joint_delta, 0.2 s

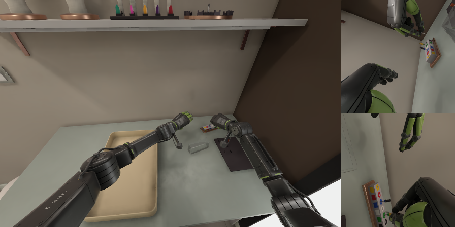R joints 21 34 -7 88 38 -45 -45, 618 -375 76, 53 -35 -77, 74 63 22, 0, tips 15 39 124, 16 53 126, 6 44 71, -10 41 63, -21 39 57. L joints 63 -6 -82 43 -165 5 -162, 661 -181 76, 66 -23 -71, -23 84 -49, 96, tips 15 12 123, 21 -106 124, 4 -106 125, -13 -107 122, -28 -104 102. Torso joints 448. Base. Head -8 38. Camera 109 -15 610, 77 -11 -62, -14 -99 0

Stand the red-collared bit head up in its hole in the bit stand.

R505490447476464596415500t500503500i500497499m500500500r500500500l501500501 Lm500500500
